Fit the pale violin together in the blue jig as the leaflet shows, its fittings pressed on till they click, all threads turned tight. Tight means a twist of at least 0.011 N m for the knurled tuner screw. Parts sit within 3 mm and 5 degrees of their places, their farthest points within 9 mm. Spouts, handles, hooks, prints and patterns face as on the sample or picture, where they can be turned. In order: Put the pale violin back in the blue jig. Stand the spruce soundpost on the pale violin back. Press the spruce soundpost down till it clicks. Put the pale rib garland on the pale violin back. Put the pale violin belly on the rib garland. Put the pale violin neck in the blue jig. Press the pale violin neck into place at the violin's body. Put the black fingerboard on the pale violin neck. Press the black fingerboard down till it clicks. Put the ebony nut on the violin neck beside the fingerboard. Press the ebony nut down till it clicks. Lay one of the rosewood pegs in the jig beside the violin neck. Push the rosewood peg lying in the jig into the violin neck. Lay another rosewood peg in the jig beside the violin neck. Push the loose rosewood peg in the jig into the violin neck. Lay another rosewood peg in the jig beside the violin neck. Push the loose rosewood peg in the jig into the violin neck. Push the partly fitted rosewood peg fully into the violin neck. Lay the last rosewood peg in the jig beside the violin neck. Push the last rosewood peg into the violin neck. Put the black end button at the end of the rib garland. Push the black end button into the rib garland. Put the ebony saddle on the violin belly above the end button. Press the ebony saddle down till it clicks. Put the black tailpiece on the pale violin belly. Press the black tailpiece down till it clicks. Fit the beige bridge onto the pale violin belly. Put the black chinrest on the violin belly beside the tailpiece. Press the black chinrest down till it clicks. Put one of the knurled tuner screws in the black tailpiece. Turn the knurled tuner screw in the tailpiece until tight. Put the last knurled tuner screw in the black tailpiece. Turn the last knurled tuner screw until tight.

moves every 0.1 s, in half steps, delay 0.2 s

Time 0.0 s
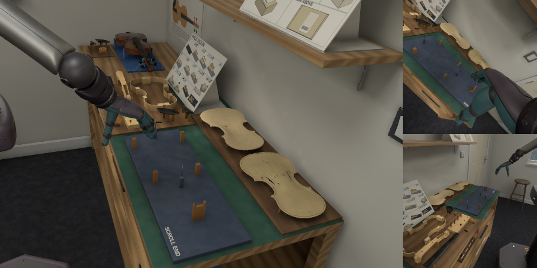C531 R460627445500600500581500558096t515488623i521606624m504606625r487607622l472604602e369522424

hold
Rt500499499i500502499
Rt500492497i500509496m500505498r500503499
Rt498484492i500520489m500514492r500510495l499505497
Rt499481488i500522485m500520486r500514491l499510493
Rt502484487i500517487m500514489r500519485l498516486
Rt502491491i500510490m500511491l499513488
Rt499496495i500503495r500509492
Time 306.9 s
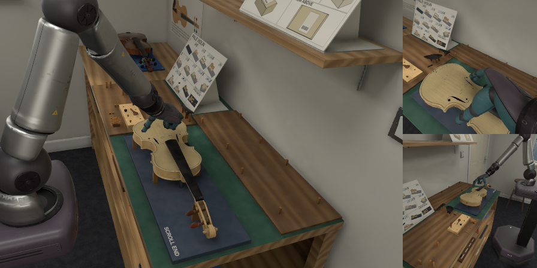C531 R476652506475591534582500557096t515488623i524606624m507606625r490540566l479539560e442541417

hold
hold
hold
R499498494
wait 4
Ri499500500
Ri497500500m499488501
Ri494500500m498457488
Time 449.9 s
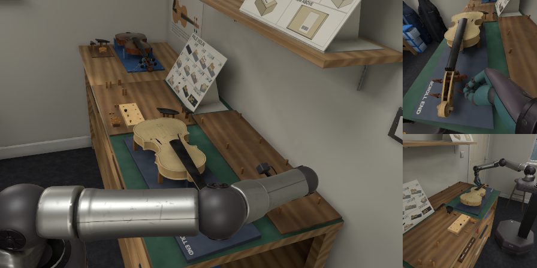C531 R536683437439575474476514596000t515544624i524552625m506552625r490541561l479541555e516617364

R493516497512508510500
R493518497506504505500
R496514499
R503512500
R510506500
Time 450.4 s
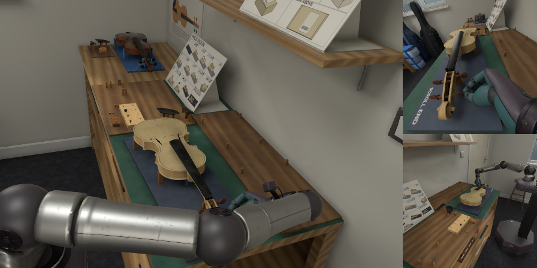C531 R535685437431571488483500599000t515544624i524552625m506552625r490541561l479541555e517623359

R514504501
R516502503
R517500504
R519498502
R517494501
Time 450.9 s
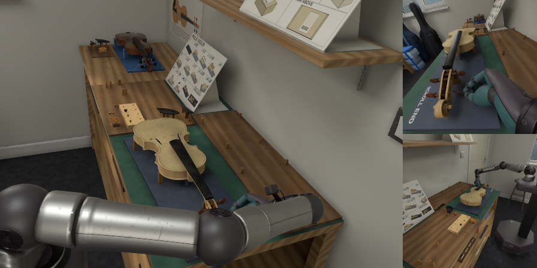C531 R537687437430571488483500599000t515544624i524552625m506552625r490541561l479541555e517625362

R512486502500500497500
R504478501501500493500
R496478499503500484500
R486490499505500471500
R480504499509500461500e497454431
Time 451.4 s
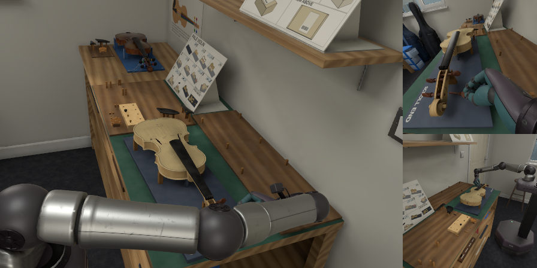C531 R540685438432572488483500599000t515544624i524552625m506552625r490541561l479541555e517623363

R477512500508500455500e494454428
R477514500508500455500
R478512498507500459500
R483510499507500469500
R488506498505500481500
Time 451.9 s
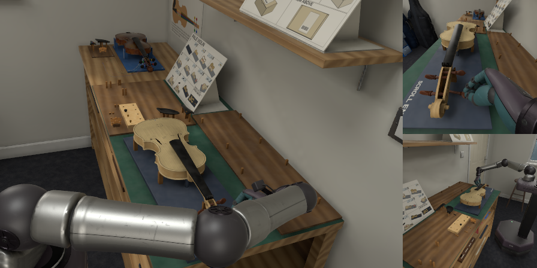C531 R537687438453588492483501599000t515544624i524552625m506552625r490541561l479541555e515613350

hold
hold
hold
hold
R503502500
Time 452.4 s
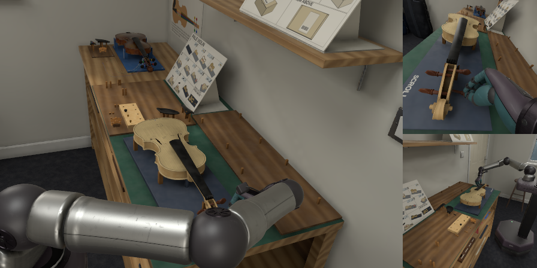C531 R536688438463593494483500599000t515543624i524552625m506551625r490541561l479541555e515611347

R507504501
R513502503
R516502503
R517500501
R517500501
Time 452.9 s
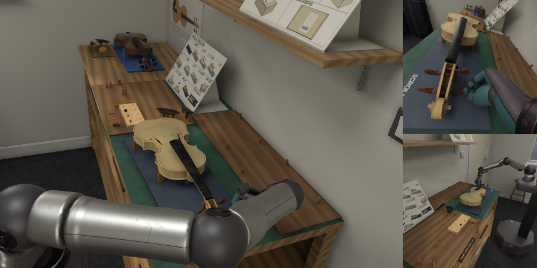C531 R538688438463593494483500599000t515544624i524552625m506552625r490541561l479541555e515612348

R519500502
R519498502
R517494501
R513490500
R507482501
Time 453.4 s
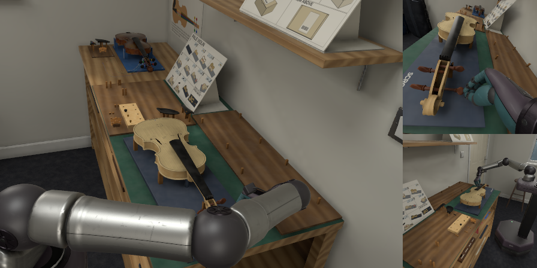C531 R542688439463593494483500599000t515544624i524552625m506552625r490541561l479541555e515613351

R503476500
R500480500
hold
hold
hold
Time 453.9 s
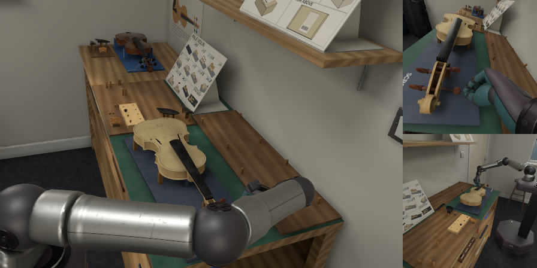C531 R543685439463593494483500599000t515544624i524552625m506552625r490541561l479541555e515612351

R498498499
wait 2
Rt500502499i499501500m500498499
Rt499490502i501513503m499493493
Rt499474504i499528504m499486475r500500501l501499501
Rt497455501i494542500m499489460r500500502l501499502
Rt501463499i491538496m501499463l501498503
Rt502472496i493524495r500500502
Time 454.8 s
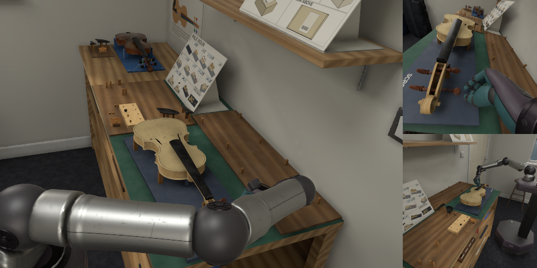C531 R543685439463593494483500599016t514526628i524573629m505539607r490541561l479540555e515612351

Rt502484496r500500502l500500502
Ri499503499m500502496r500500502
Rt500496499r500500502l500500501
Rt500514501i500489501r500499502l500500501
Rt500516500
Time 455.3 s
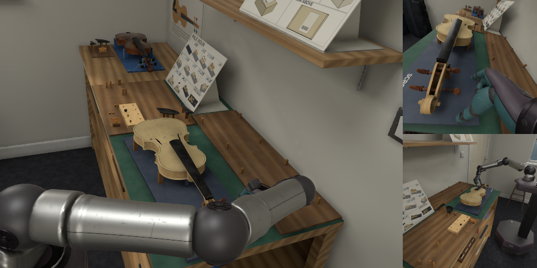C531 R543685439463593494483500599071t515488623i516605624m506543576r490541565l479539559e515612351

Rt500513499i500487499m500500499
Rt500508494i500488489
Rt500511487i500486483
Rt500510485i500490486
Rt501511489i501491493
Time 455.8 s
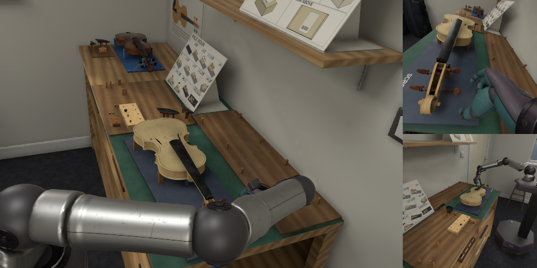C531 R543685439463593494483500599041t516507621i516583619m506543574r490540566l479539559e515612351

Rt500504494i500497498
Rt500502498i500496499
Rt500500499i500499499
Rt500503499i500496499m500500499r500500499l500500499
Rt501504500i500499500m501500500r500501500l501500500
Rt500503500i500497500r500500499
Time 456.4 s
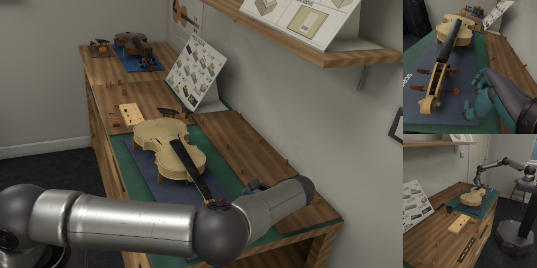C531 R543685439463593494483500599024t516519606i517573607m506543574r490540566l479539559e515612351

Ri500500501m500500501r500500501l500500501
R496500499t500502499i500497499m500500499r500500499l500501500
R490506500499498502500t501500500i500501500m499500500r500500501l500500501
R484512500499496502500r499500500
R479518501500494503500t500499501m500500501r500500501
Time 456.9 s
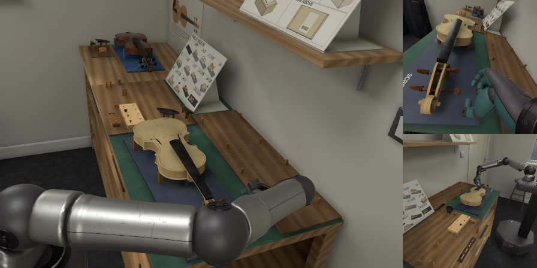C531 R543685439463593494483500599018t517523606i517569607m506543574r490540566l479539560e515612351

R478520502500492503500r500500499
R476520501500492503500r501500500l500500499
R476518501499492504500
R479518501
R483514502499494502500
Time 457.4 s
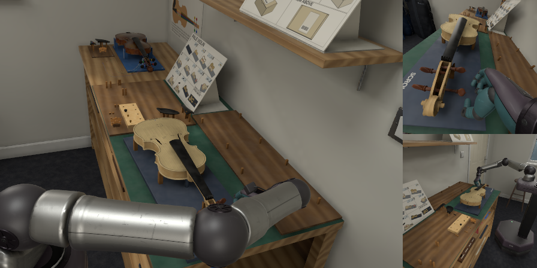C531 R539689439461592492478500598020t517522607i517571607m506543575r491540566l479539559e516614352

Rr499500500
R493504499500498500500
R497500497
hold
hold
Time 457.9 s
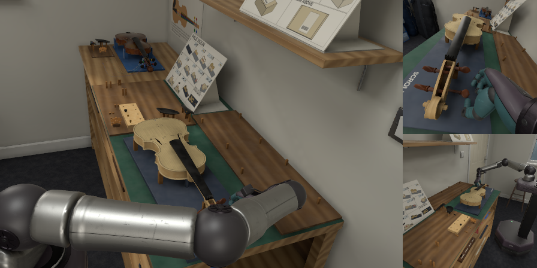C531 R537691439461591490476500597020t517522607i517571607m506543575r490540566l478539559e516615353

hold
hold
hold
R499498502
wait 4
R495502496
R494506495
R489510494
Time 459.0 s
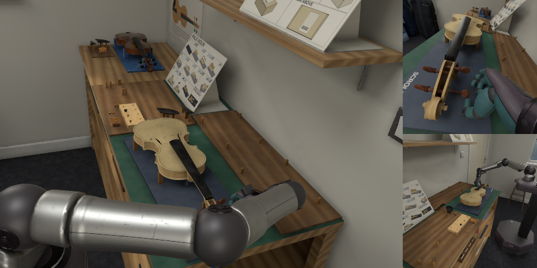C531 R537691440461591490476500597020t517522607i517571607m506543575r490540566l478539559e516615353

R488510493
R488510493500502500500
R488508493
R491506495
hold
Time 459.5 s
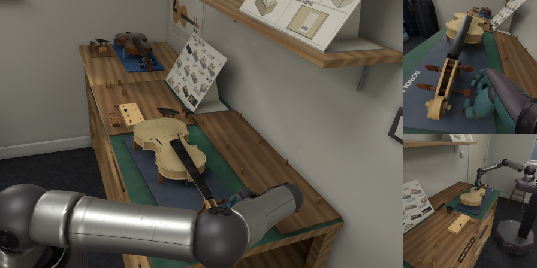C531 R535693439461591491477500597020t517522607i517571607m506543575r490540566l478539559e516615351

hold
hold
Rt501505500i501495501
hold
Ri500495500
Ri500495500
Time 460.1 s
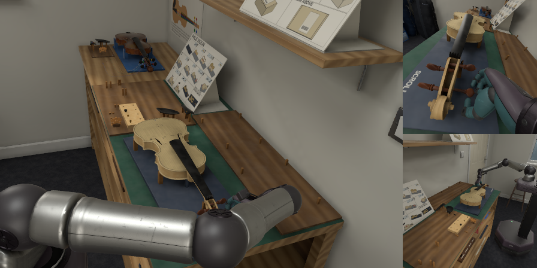C531 R534693438461591491477500597015t517525607i518567608m506543575r490540566l478539559e516615351

Rt500502500i500495500
Rt500502500i501495500
Rt500503500i501494500
Rt500504500i501495500
Rt500504500i501495500
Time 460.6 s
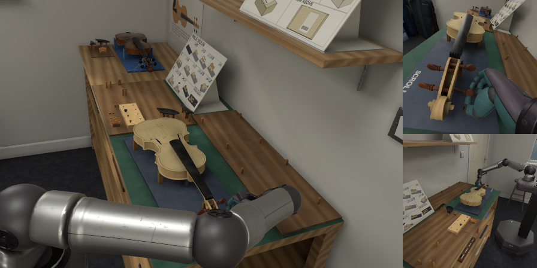C531 R534694438460591491477500597008t518529607i518560608m506543574r490540566l478539559e516615351

Rt500504500i501494500
Rt500504500i500495500
Rt500504499i500496499
Rt500501498i500498498m500500499r500500499
Rm500500497r500500497l501501498
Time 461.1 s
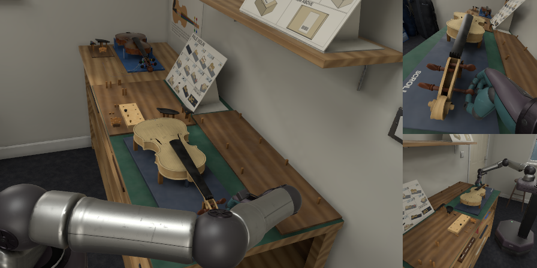C531 R534693438460591491477500597000t518534607i519553609m506543574r490540566l478539559e516615351

hold
Rt500502500i500498500m500500497r500500497l501500497
Rm500500497l500500498
Ri500498499r500501498
hold
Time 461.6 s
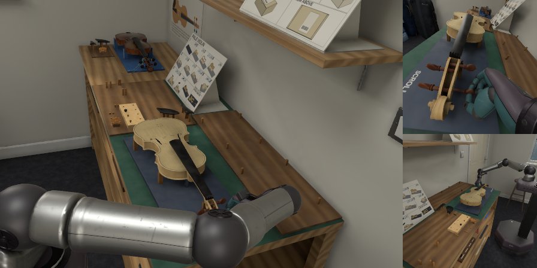C531 R534694438460591491477500597000t518534606i519553608m506543570r490540563l479540556e516615351

hold
R504498501
R510494503
R516494505
R522492508
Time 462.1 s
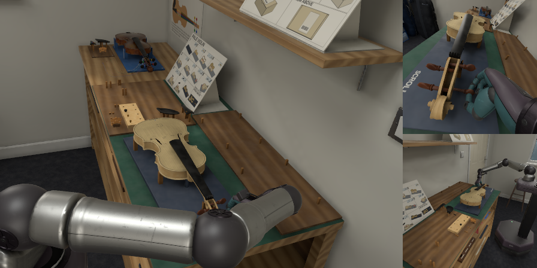C531 R535693438460591491477500597000t518534607i519553608m506543569r490541561l479540556e516615351

R525494507
R528494507
R528494507
R523494506
R515494504
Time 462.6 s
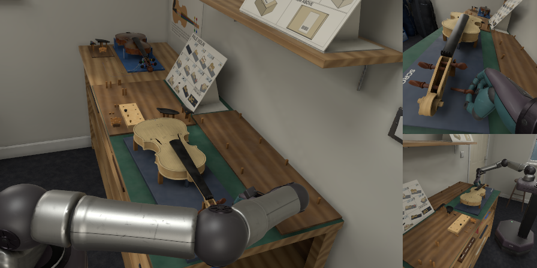C531 R540692440460591491477500597000t518534607i519553608m506543569r490541561l479540556e516617355

R509496502
hold
hold
hold
hold
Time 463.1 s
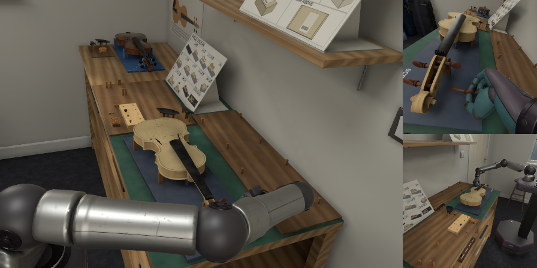C531 R543692441460591491477500597000t518534607i519553608m506543569r490541561l479540556e516617357

R497496497506498505500
R495490496511494512500
R494486495519492518500
R493480497525490523500e499550502
R490478497530488527500e498560506
R491478495531488528500
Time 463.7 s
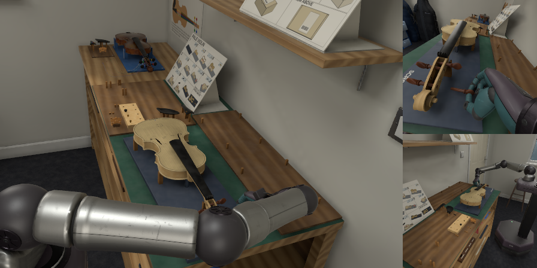C531 R542690441454588497474490596000t518534607i519553608m506543569r490541561l479540556e516622357

R491478495531488528500
R489480494530488527500
R487478494525490523500
R487478494521492519500
R485480493
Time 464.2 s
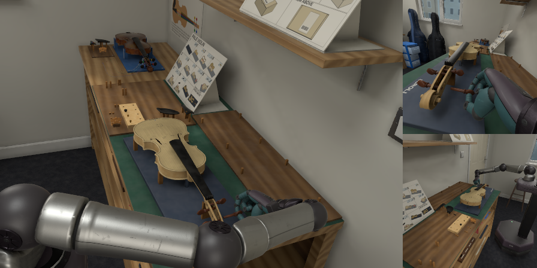C531 R539685441438578510471465589000t518534607i519553608m506543569r490541561l479540556e516632360

R487484494t500502498i500498500m500500499r500501499l500500499
R489488494503498503500
hold
hold
hold
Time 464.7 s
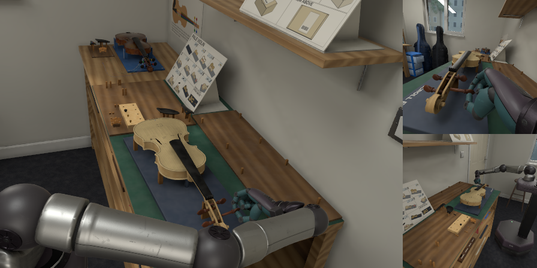C531 R537682440434574513470459586000t518535606i519553609m507543568r490542561l478540555e516633359

hold
R497500497497508500500
R495502496496514502500
R494500495496514502500
R491500495
R493498497502504501500
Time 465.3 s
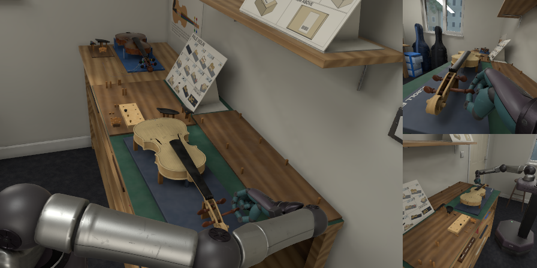C531 R537683440434574514474460588000t518535606i519553609m507543568r490542561l478540555e515633355

R491498498507502503500
R494500498509502505500i501497498
R495500496509500505500
R495500496500500500500
R498498496491500495500
